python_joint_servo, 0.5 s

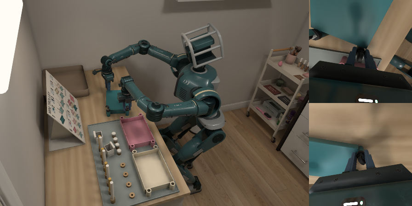R joints 107 32 -113 67 -71 83 10, 581 -242 59, 1 0 -100, 34 -94 0, 24. L joints 94 14 -89 85 -85 92 -11, 470 3 56, -1 -1 -100, -99 -13 1, 25. Torso joints 250. Base. Camera 589 1209 1049, -19 -77 -61, -98 19 7
right.servo_j([1.865, 0.561, -1.976, 1.166, -1.246, 1.441, 0.183])
right.gripper.move(0.024)
left.servo_j([1.649, 0.238, -1.553, 1.475, -1.487, 1.605, -0.197])
left.gripper.move(0.025)
torso.move(0.250)
base.move(0.000, 0.000, 0.000)

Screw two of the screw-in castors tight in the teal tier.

right.servo_j([1.911, 0.541, -2.070, 1.170, -1.178, 1.396, 1.355])
right.gripper.move(0.000)
left.servo_j([1.626, 0.243, -1.529, 1.484, -1.518, 1.615, -1.381])
left.gripper.move(0.000)
torso.move(0.251)
